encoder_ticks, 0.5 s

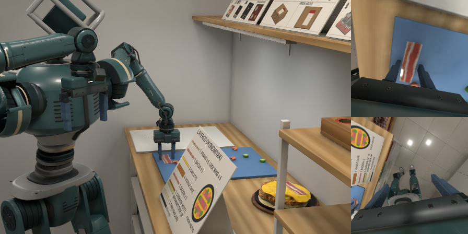R joints 127 43 -92 118 -55 97 -103, 323 -142 398, 0 0 -100, 0 -100 0, 110. L joints 68 133 -127 106 -88 36 -75, -6 580 24, 0 0 -100, 66 75 0, 45. Torso joints 486. Base. Camera 1221 -893 711, -60 76 -25, 78 62 0
3496,2539,1001,3395,1425,3155,878,110,2826,3565,607,3257,1048,2458,1198,45,486,0,0,2048

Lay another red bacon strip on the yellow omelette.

3497,2534,1002,3393,1426,3155,880,110,2831,3561,600,3252,1049,2456,1194,0,485,0,0,2048
